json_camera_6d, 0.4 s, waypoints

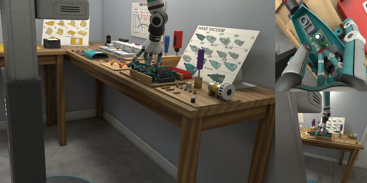R 55 -126 1451, -17 84 52, 45 54 -71, 10, tips 0 -13 146, 91 -29 145, 8 10 146, -8 10 147, -92 -30 144. Base. Camera 1179, 4 -96 -27
{"arm": {"position": [0.055, -0.126, 1.451], "rotation": [0.874, -0.112, 0.472, 0.453, 0.538, -0.711], "gripper": 0.010, "thumb": [0.000, -0.013, 0.146], "index": [0.091, -0.029, 0.145], "middle": [0.008, 0.010, 0.146], "ring": [-0.008, 0.010, 0.147], "little": [-0.092, -0.030, 0.144]}, "base": [0.000, 0.000, 0.000]}

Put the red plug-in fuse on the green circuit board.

{"arm": {"position": [0.054, -0.130, 1.451], "rotation": [0.875, -0.107, 0.473, 0.452, 0.529, -0.718], "gripper": 0.011, "thumb": [0.000, -0.013, 0.146], "index": [0.110, -0.036, 0.132], "middle": [0.008, 0.011, 0.146], "ring": [-0.009, 0.012, 0.146], "little": [-0.105, -0.034, 0.136]}, "base": [0.000, 0.000, 0.000]}
